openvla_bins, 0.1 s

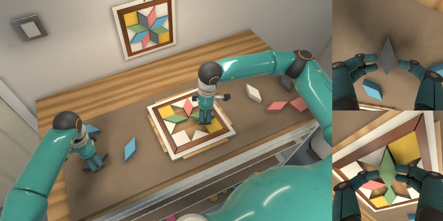R 139 18 883, 3 56 83, 1 83 -56, 31, tips 0 -26 130, 12 23 131, -12 23 131. L -253 174 806, 6 59 81, -61 -62 50, 40, tips 0 29 130, 12 -28 131, -12 -28 131. Base. Camera 778, -6 -59 -81

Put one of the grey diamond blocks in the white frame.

128 130 131 128 128 128 33 128 128 128 128 128 128 128 128 128 128 129 130 128 128 128 80 128 128 128 128 128 128 128 128 128 128 128 128
